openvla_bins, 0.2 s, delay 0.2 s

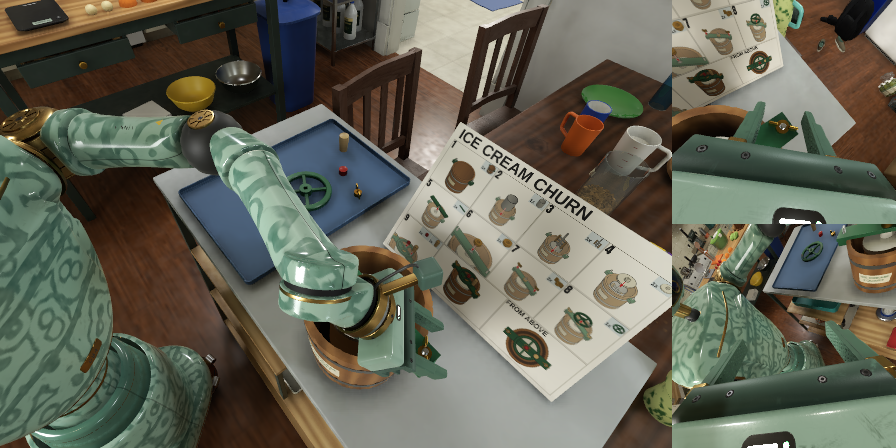R -263 182 276, -8 -31 95, 90 39 20, 110. L 128 162 491, 70 50 51, -11 78 -61, 52. Base. Camera 686, 4 -62 -78

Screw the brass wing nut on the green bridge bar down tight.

128 128 128 128 128 128 255 127 128 128 128 128 128 120 128 128 128
